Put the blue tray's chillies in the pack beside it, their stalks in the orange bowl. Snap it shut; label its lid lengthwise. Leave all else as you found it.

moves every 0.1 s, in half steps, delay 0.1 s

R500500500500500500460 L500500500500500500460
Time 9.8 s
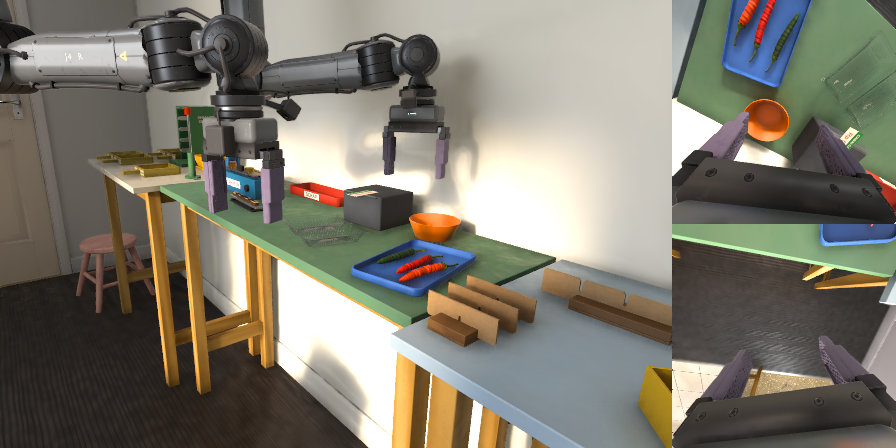C516 R469541398501600500583499445094e380488417 L540537461501600497414502551094e455491494

R497500496496490498460 L496500498500502500460
R493500492493476497460 L489500495501506498460
R484498483483454494460 L475500488501514498500
R476498475473430492460 L460500481500522496460
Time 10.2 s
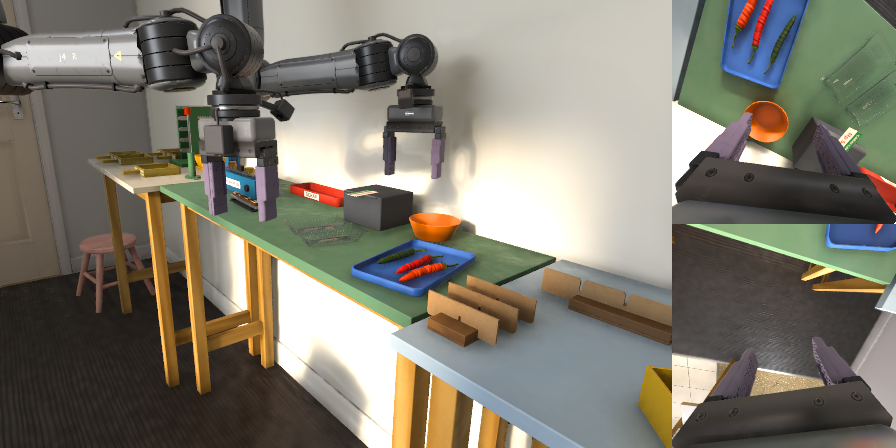C516 R468541396503600496590495457070e378488416 L538537460501600497416503554078e454491495

R473498469469416492462 L448502475501528494460
R473496469469408492500 L441500470501532494468
R474496472467408495500 L439498469499534493500
R474496472463408498500 L439500469499536493500
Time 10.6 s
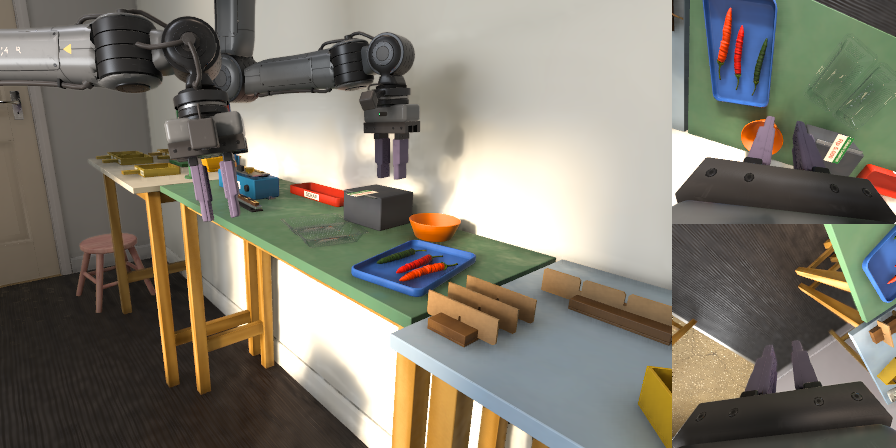C516 R462540390519596478596487523024e364489404 L526537454506600497431506572025e447491500

R474496472462408502500e449454378 L438502468501536494500
R474494472461410503500e466434366 L439500466502534492500
R474494472459412507500e481414364 L440498467500534491500
R472496475460412510500e494402378 L439498469499536493500
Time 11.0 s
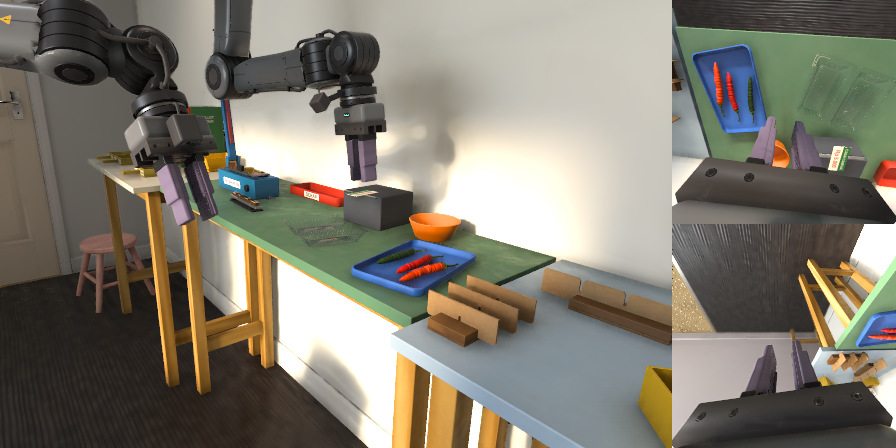C516 R455538383538587468550509586024e352474370 L511537446512599495456509589025e442489514

R472498475459412511500 L438500468501536494500
R470498475456414512500 L438500468501536494500
R469498476454414513500 L439498469501534494500
R468498478453414515500e510416447 L438500468501534494500
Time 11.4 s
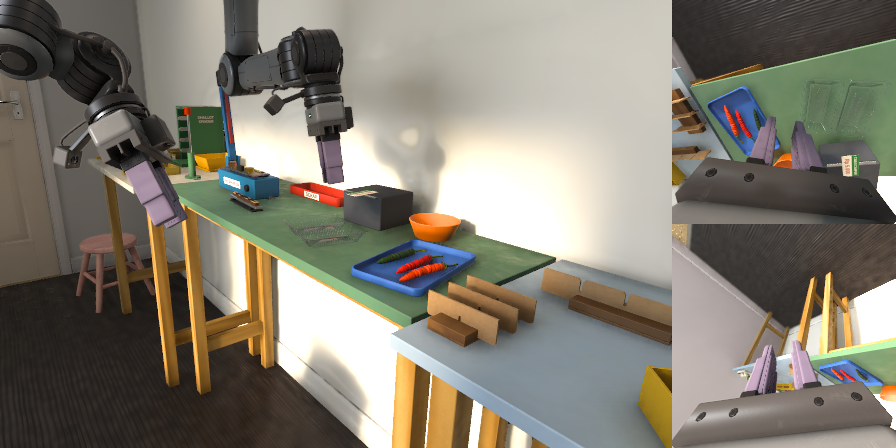C516 R449538379550581470493538592024e352457354 L498536439515599493480510597025e446487522

R469498476453414515500e509422458 L439500466501536494500
R468498478451414514500e483448474 L439500466499536493500
R466498479451414514500e443480495 L439500466499536493500
R465498481451414514500e429490504 L436498467501536494500
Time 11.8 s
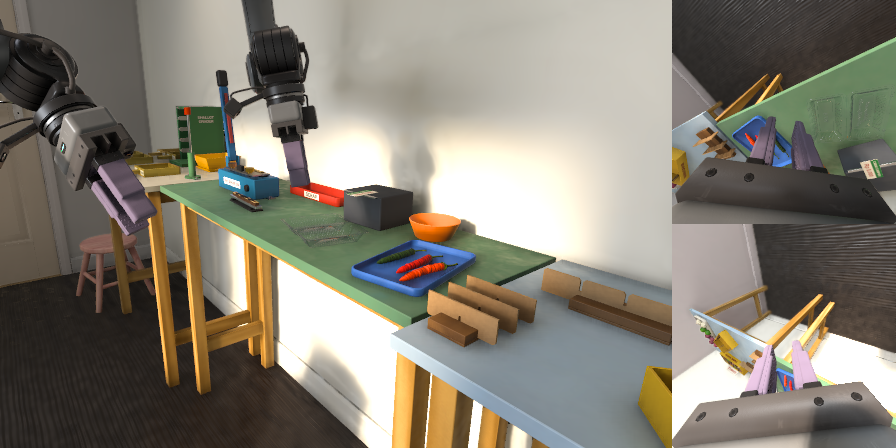C516 R442537373559577476438562548024e352441344 L484537432518598489508510599025e460485528

R464498478451414514500e439480502 L437498465501534494500
R465498476450414512500e446476501 L437500465501534494500
R465498476451414510500e447476504 L439500466501536494500
R462500477451412510500e453472502 L436500467501536494500
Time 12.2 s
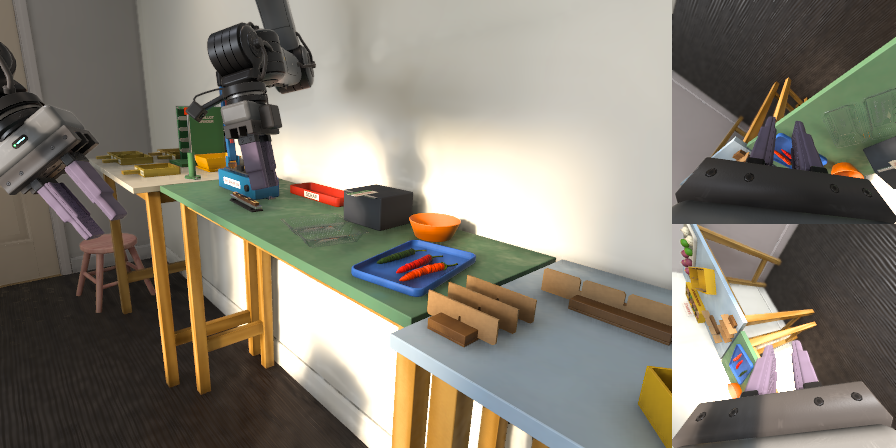C516 R434537369564576488424560476024e338437345 L470536425520597484535508593025e475484523

R462498477452412508500e459472503 L436498467501536494500
R460498477454412504500 L439498466501536494500
R457498475456412503500e471470501 L436500467501534494500
R457498475458410500500e475474501 L436500467501534494500
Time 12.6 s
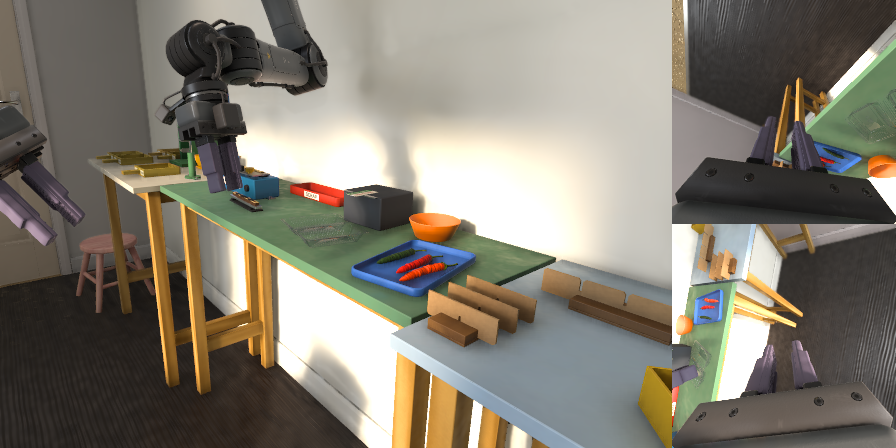C516 R425536363563578504460536416024e329431345 L456536418521596479559505580025e483485512

R457498475460410496500e476480504 L441498470501534494500
R457498475461412493500 L447498472501530494500
R463500480469428492500 L458500480500522496500
R475500483478450494500 L475500488501514498500
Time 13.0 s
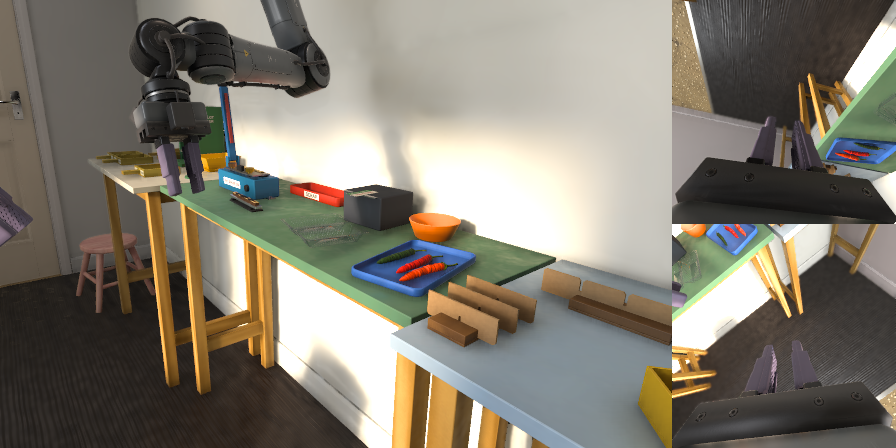C516 R416536358558579520524508403024e324426346 L443536411520595475577501564025e484486499

R486500493490472497500 L487500494
R496500498496490500500 L495500497500502500500
R500500500 L500500500
R502500501500500500500
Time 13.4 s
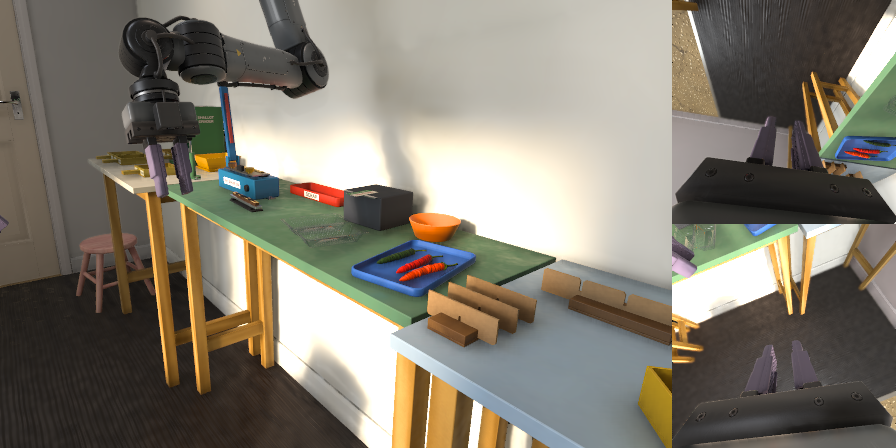C516 R413536356555580524541500409024e324423345 L441536410520594474580500560025e483487496

hold
hold
B501499502
L500500500 B502498507
B504495513
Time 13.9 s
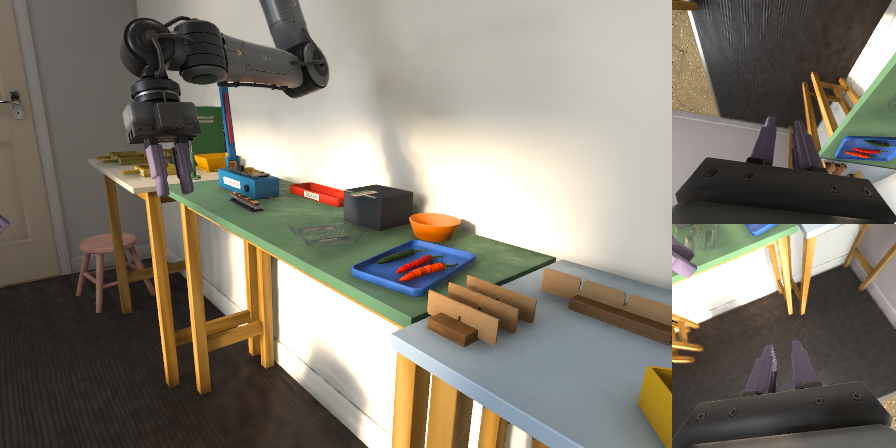C516 R413536356555580525541500409024e324423345 L441536410520594474580500560025e483486496

R500500500 B506492520
B508490527
B510488533
B512486539
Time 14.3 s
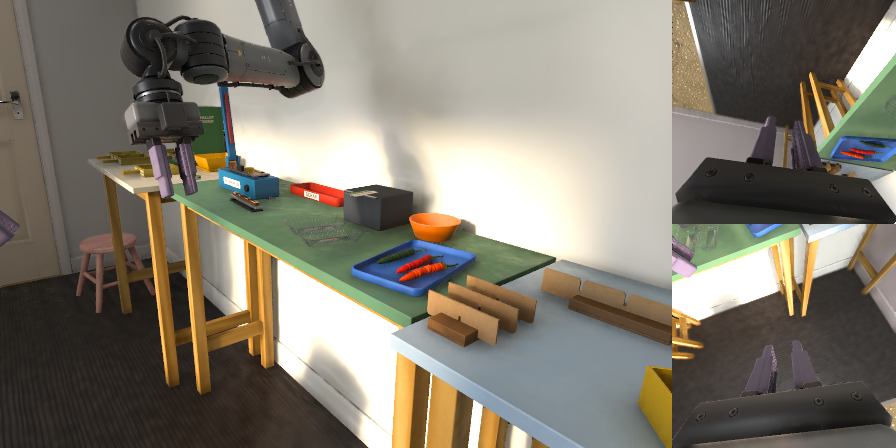C516 R419536353553580528547500411024e331423337 L443536408521594475576500565025e480486497

B514484545
B516481551
B518480556
B519478561
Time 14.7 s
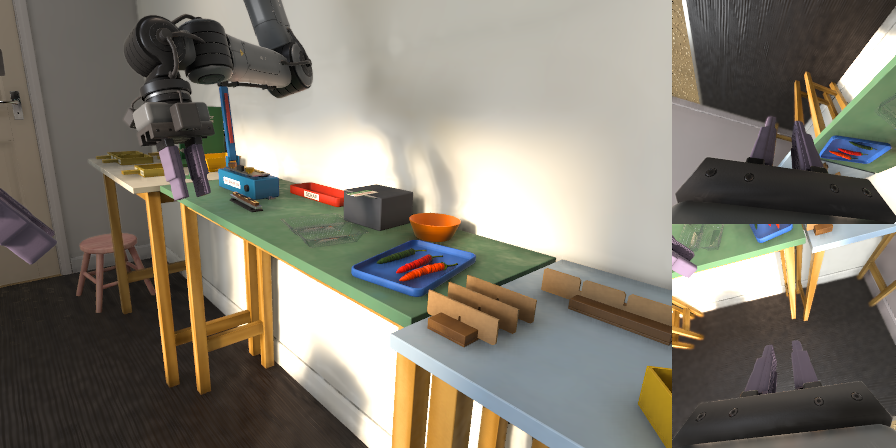C516 R433536348549580535558500419024e348423319 L449536406524594478566500575025e474486498

B520477565
B522476568
B523475572
B524473575
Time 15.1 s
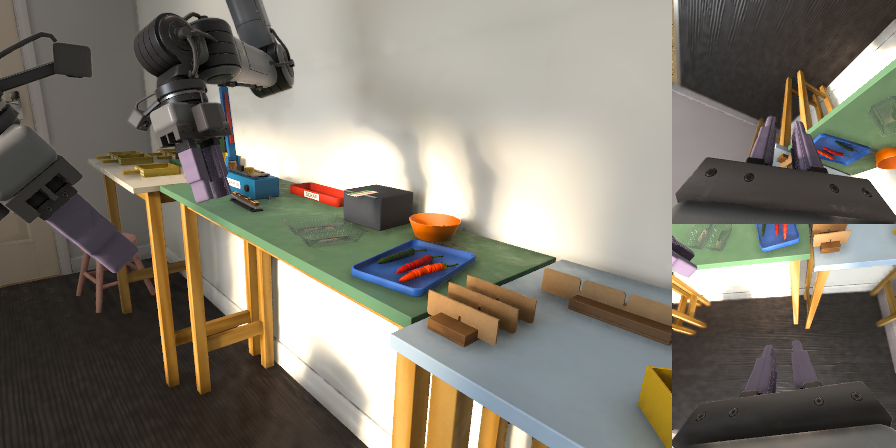C516 R456536343540580545575500434024e385424293 L459536403529595484548500588025e461486499

B525472578
B526472580
B526472581
B526471582
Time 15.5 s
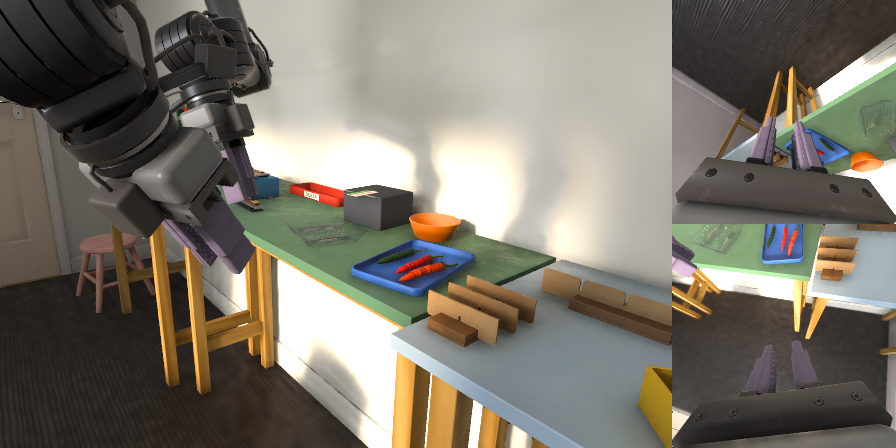C516 R479536343529580553587500452024e415423281 L469536403531595491528500596025e452486497

B526471582
B526471582
B526472581
B526472580
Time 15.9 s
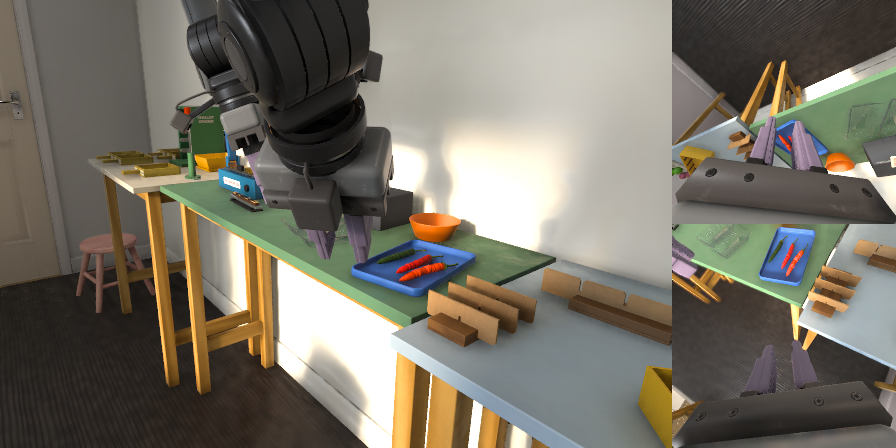C516 R506536350515580558597500475024e459423274 L481536405533595499503500600025e440487492

B525473578
B524473575
B523474572
B522475570
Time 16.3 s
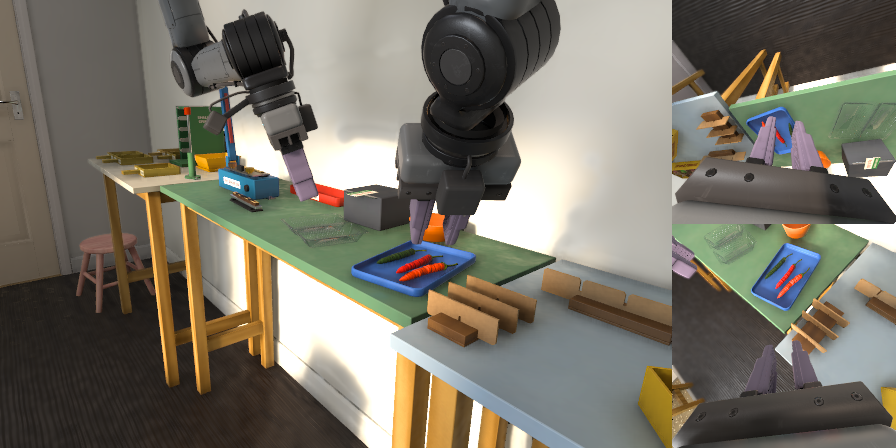C516 R529536363500580560600500500024e502423278 L491536411532595507478500598025e430487485

B521477566
B519478561
B518480556
B516482551
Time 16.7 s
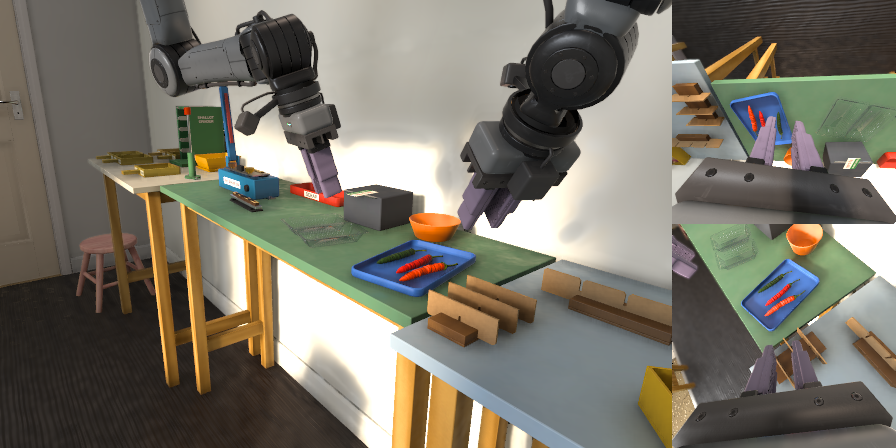C516 R545536378488580559598500520024e536423289 L499536417530594514459500591025e424486477

B514484546
B512485540
B510487534
B508490527
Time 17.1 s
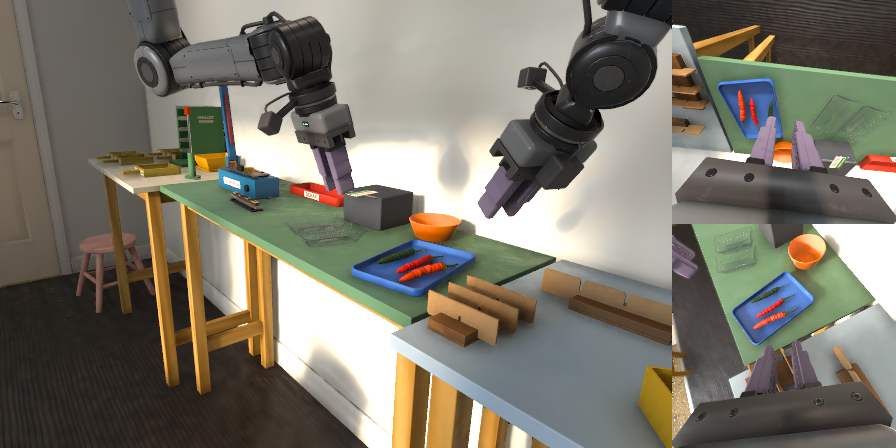C516 R554536391480580557594500534024e559423301 L503536422528594518446500584025e420486470

B507493521
B505495515
B502497508
hold
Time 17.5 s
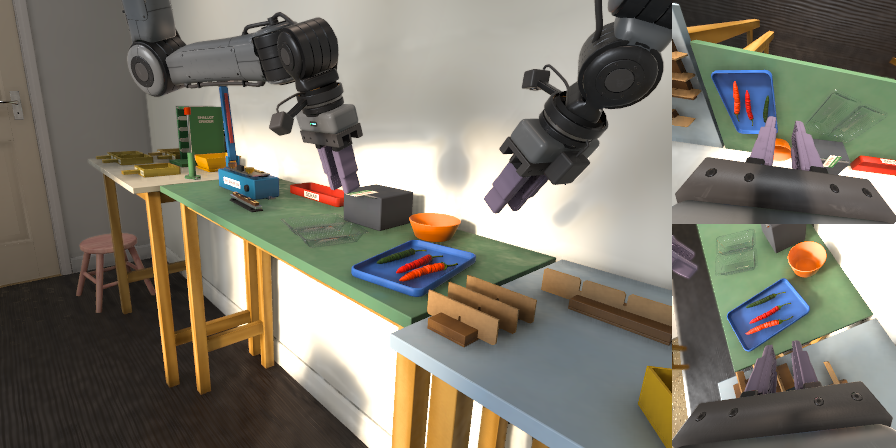C516 R558536397476580555591500541024e569423308 L505536425526594520440500580025e419486467

hold
hold
hold
hold
